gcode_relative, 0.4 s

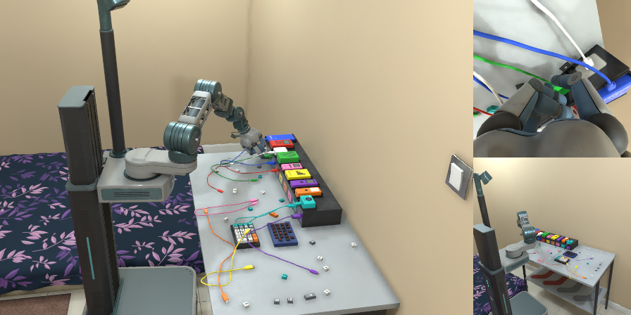R 578 384 38, 52 6 -85, 85 10 52, 0, tips 0 21 128, 11 0 157, 0 -19 95, -10 0 157. Base. Camera 320 -1707 1115, 6 89 -46, 100 -6 2

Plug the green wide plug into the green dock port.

G91 G1 X5.3 Y0.4 Z0.3
M100 (index) -3.9 0.0 -2.0
M100 (ring) 3.8 0.0 -0.8
